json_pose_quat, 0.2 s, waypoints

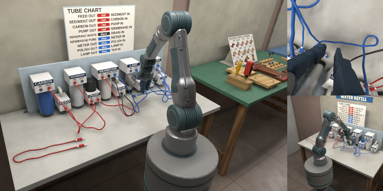R 536 -8 110, 25 -3 -97, -43 89 -14, 26. Base. Camera -648 506 796, 80 -35 -49, -37 -93 6
{"arm": {"position": [0.536, -0.008, 0.110], "rotation": [0.120, -0.228, 0.965, -0.045], "gripper": 0.026}, "base": [0.000, 0.000, 0.000]}

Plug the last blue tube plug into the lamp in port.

{"arm": {"position": [0.553, -0.008, 0.076], "rotation": [0.114, -0.248, 0.959, -0.076]}}
